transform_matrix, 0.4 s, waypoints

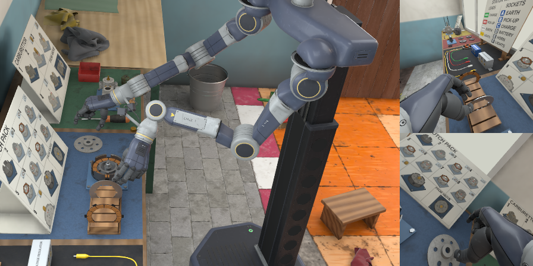R 661 -237 93, 39 -2 -92, 92 -4 40, 47, tips 15 4 124, 15 89 124, 6 44 74, -10 40 66, -21 39 60. L 612 103 126, 49 -10 -87, -20 -98 -1, 13, tips 15 -33 124, 24 -61 125, 7 -61 126, -10 -41 66, -21 -39 59. Base. Camera 851 1349 1233, -30 -75 -59, -95 30 10
right matrix: 0.049 0.918 0.395 0.661 0.999 -0.045 -0.021 -0.237 -0.002 0.395 -0.919 0.093; gripper: 0.047; thumb: 0.015 0.004 0.124; index: 0.015 0.089 0.124; middle: 0.006 0.044 0.074; ring: -0.010 0.040 0.066; little: -0.021 0.039 0.060
left matrix: 0.850 -0.205 0.486 0.612 -0.181 -0.979 -0.096 0.103 0.495 -0.006 -0.869 0.126; gripper: 0.013; thumb: 0.015 -0.033 0.124; index: 0.024 -0.061 0.125; middle: 0.007 -0.061 0.126; ring: -0.010 -0.041 0.066; little: -0.021 -0.039 0.059
base: 0.000 0.000 0.000

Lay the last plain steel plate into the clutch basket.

right matrix: 0.049 0.918 0.395 0.661 0.999 -0.045 -0.021 -0.237 -0.001 0.395 -0.919 0.093; gripper: 0.048; thumb: 0.016 0.004 0.124
left matrix: 0.842 -0.212 0.496 0.616 -0.181 -0.977 -0.110 0.103 0.508 0.003 -0.861 0.115; ring: -0.010 -0.041 0.065; little: -0.022 -0.040 0.059
